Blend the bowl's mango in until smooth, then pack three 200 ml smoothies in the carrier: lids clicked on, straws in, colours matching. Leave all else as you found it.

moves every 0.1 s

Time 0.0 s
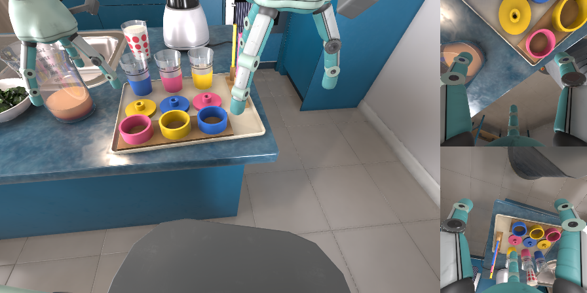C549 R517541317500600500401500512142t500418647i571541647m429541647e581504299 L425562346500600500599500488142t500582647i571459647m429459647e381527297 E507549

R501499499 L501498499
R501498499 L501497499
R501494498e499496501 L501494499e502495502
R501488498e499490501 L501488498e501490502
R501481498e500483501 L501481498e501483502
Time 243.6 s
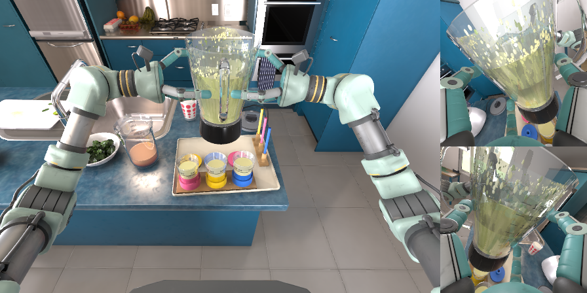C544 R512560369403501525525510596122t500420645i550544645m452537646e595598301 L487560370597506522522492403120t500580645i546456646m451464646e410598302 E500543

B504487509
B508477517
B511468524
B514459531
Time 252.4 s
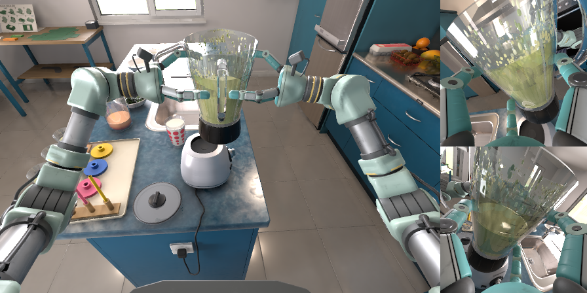C544 R511562371403501526526510596123t500420644i550544645m452537646e594598301 L486562372598505521522491403120t500580645i545456646m450465646e410598303 E500543

R463515519 L490514520499503497500
R460518523 L486517523
R459519523499497500500 L485517524499503497500
R461518522499497500500 L487515522
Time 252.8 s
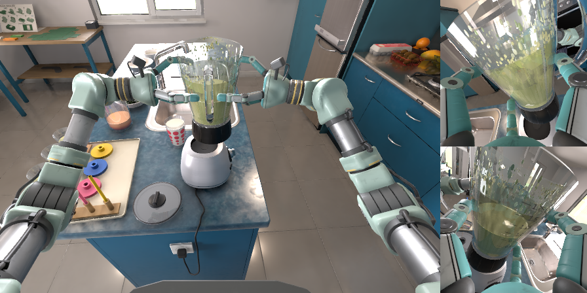C544 R504568379403502525525511596123t500420644i550544645m451537646e585599305 L478569379598505521521490403120t500580645i546456646m450464646e411597303 E500543

R466513516 L493510516
R472507510 L499505510
R479502503 L505499503500502498500
hold
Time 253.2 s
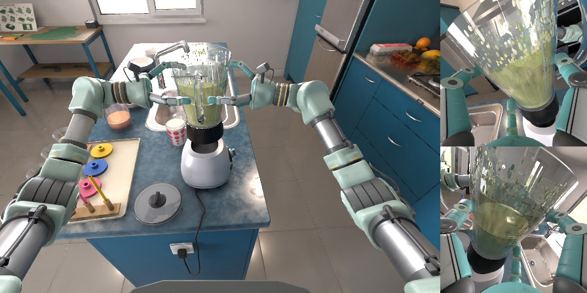C544 R498573384403503525525511596123t500419644i550544645m451537646e578598307 L473574385598504521521489403121t500580645i546456646m450464646e412595305 E500543

hold
hold
hold
R487495495 L513492496
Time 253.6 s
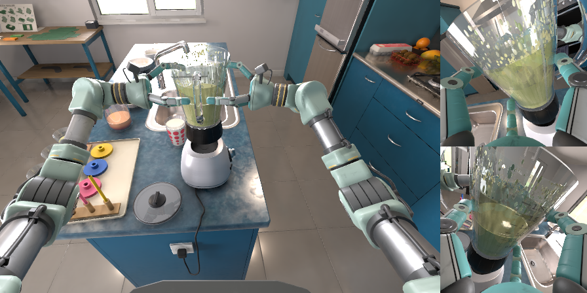C544 R498574385403503525525511596123t500419644i550544645m451537646e577598308 L473575385598504521522489403121t500580645i546456646m450464646e412595305 E500543

R487497494 L513494495
R487501494 L513498495
R487506493 L513502494501503499500
R487509493 L513506494
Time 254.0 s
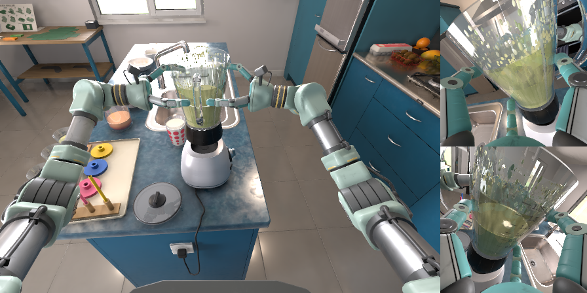C544 R498576385403503525525511596123t500419644i550544645m451537646e577599307 L473576385598504521522489403121t500580645i546456646m450464646e412596304 E500543

R487511493501497501500 L513508494
R488511494 L513509494
R488511494 L514508495
R488509494 L514507495
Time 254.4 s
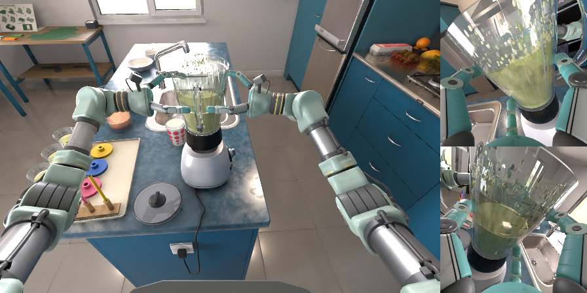C544 R498581385403502525525511596123t500419644i550544645m451537646e577602306 L472581385598505521522489403121t500580645i546456646m450464646e413598303 E500543

R488508494 L514505495
R488507494 L514504495
R488506495 L513504495
R488506495 L513503495
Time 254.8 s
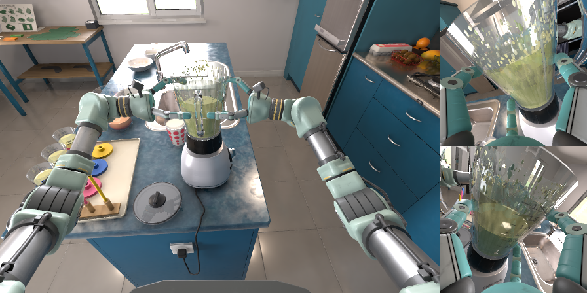C544 R498585384403502525525511596123t500419644i550544645m451537646e576604305 L472586385598505521522489403121t500580645i546456646m450464646e413600302 E500543

R487505495 L513502496
R488503495 L514500496
R488501495 L514498496
L514498496
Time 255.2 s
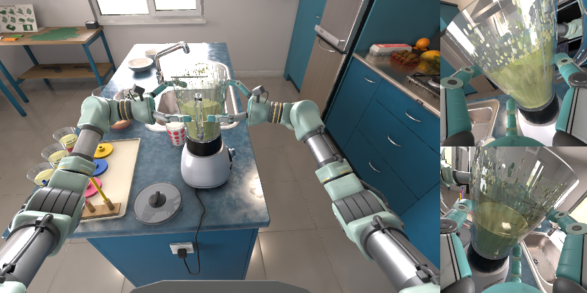C543 R498587385403502525525511596123t500419644i551543645m452537646e575605305 L472588385598504521521489403121t500580645i547456646m451464646e414601303 E500543

hold
hold
hold
L514497496
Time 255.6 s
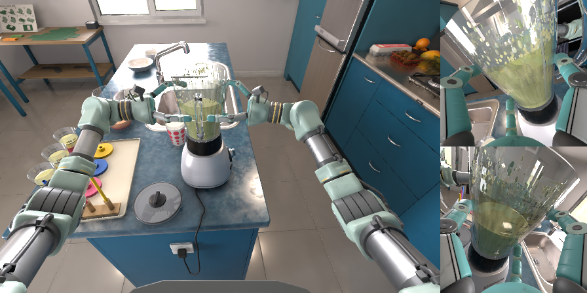C543 R498587385403502525525511596123t500419644i552543645m454538645e575605305 L472588385598504521522489403121t500580645i548456646m452463646e414601303 E500543

hold
R489499495i497489503m504490502 L512496496t500488503i501512502m505510501
R496498495t500510504i501491503m498493503 L506495495t500491503i505510503m499506503
R502496495t500503503i510496503m486499503 L499493495t500497502i513505502m487500503
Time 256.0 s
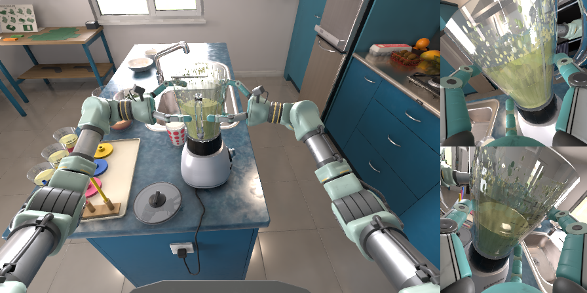C543 R498587385403501525525511596123t500420645i553543646m454539646e575605305 L472588385598504521521489403121t500580645i549456646m453462646e414601303 E500543

R506496495t500499502i516499501m477504501 L496493495t500502501i519501501m479496501
R508495495t500498501i517500500m477505499 L493493495t500503501i520501500m479495499
R513496494i514499498m483503497 L488494495i516501498m483496497
R520497493i509498499m494499499 L482496494i511504498m493500498
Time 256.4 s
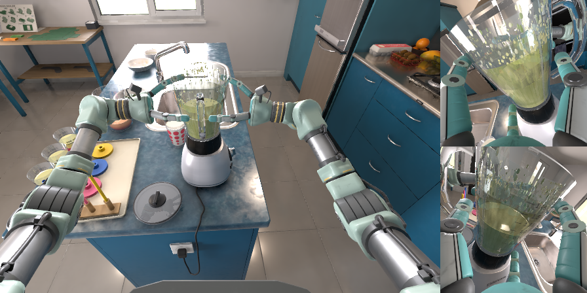C543 R499587384403502523523511597142t500418646i570544646m429543647e576605305 L471587384598503519519489403142t500582646i569453646m429457646e413600303 E500543

R530498491500500500500i506496499m499498500 L472496492i508507499m499502500
R541498489i500497500m502499500 L463497490i504507500m502502501
R551498486i497499501 L452497489t500499500i498503501
R558498485i496500501m501500500 L445497488i495500501
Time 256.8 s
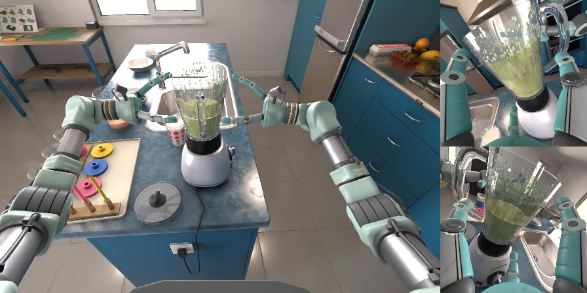C543 R510587382403502523523511597142t500418646i573540646m429541646e583605302 L461586383598503519519489402142t500582647i576460645m428459646e408598302 E500543

R560498482 L442496488i495499501
R559497478 L444496488e482485498
R552499466501499500500 L454496490e490487501
R545499453503499500500 L467497491
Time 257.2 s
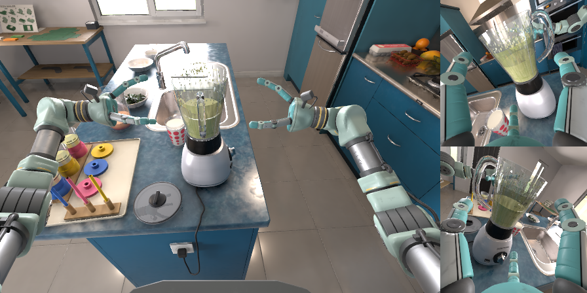C543 R528586376403502523523511597142t500418646i571541647m429541646e596606296 L444585380598503519519489402142t500582647i571459646m429459647e400595300 E500543

R537501441503499500500 L481498494
R531502432504499500500
R528502427504499500500e536517442
R526502425504498500500
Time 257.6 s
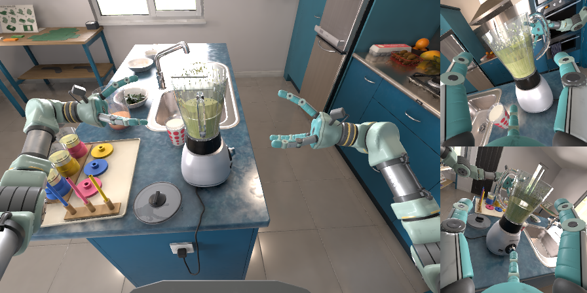C543 R538587358403501523523508597142t500418646i571541647m429541646e609611279 L439585379598503519519489402142t500582647i571459646m429459647e399594300 E500543

R525502425504498500500
R525502425504498500500
R524502427505498500500
R523502431
